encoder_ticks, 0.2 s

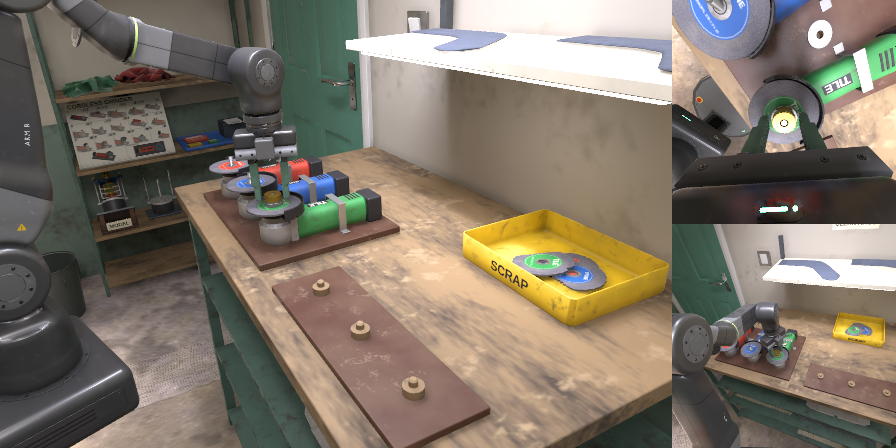R joints 7 24 86 0 70 125, 500 -119 121, 0 0 -100, 75 -66 0, 41. Torso joints 360. Base. Camera -53 -884 474, 62 67 -42, 71 -70 -7
2125,2320,3026,2046,2847,3465,41,360,0,0,2048

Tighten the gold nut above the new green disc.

2125,2320,3027,2045,2845,3135,41,360,0,0,2048
